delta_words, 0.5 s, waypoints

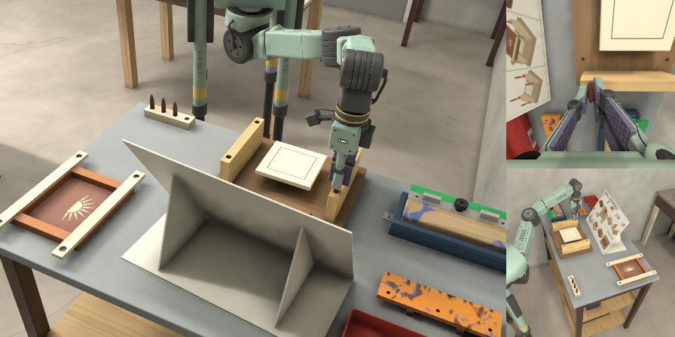R 218 661 811, 1 100 -1, 40 0 91, 9. Base. Camera 792, 4 62 78, 100 -6 0

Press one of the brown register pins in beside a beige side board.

R right 1 down 15 tipaway 0 close 9 B500500500
